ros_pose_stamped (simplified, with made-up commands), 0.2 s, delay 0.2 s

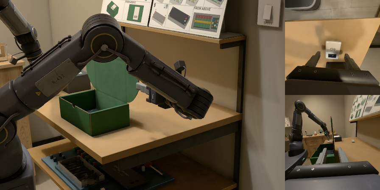R 519 -203 944, -4 100 0, 100 4 -4, 36. L 426 401 831, 25 -3 -97, 13 99 0, 80. Base. Camera -160 -1176 1287, 54 79 -30, 82 -57 -3
right_pose: {position: {x: 0.5187, y: -0.2028, z: 0.9439}, orientation: {x: -0.499, y: -0.501, z: -0.480, w: 0.520}}
right_gripper: {position: 0.0360}
left_pose: {position: {x: 0.4262, y: 0.4008, z: 0.8307}, orientation: {x: 0.063, y: 0.990, z: -0.009, w: 0.128}}
left_gripper: {position: 0.0804}
base: {forward: 0.0000, left: 0.0000, turn_left: 0.000}

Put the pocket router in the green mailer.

right_pose: {position: {x: 0.5189, y: -0.2026, z: 0.9438}, orientation: {x: -0.499, y: -0.501, z: -0.480, w: 0.520}}
right_gripper: {position: 0.0366}
left_pose: {position: {x: 0.4324, y: 0.3987, z: 0.7979}, orientation: {x: 0.063, y: 0.990, z: -0.009, w: 0.128}}
base: {forward: 0.0001, left: 0.0000, turn_left: 0.000}
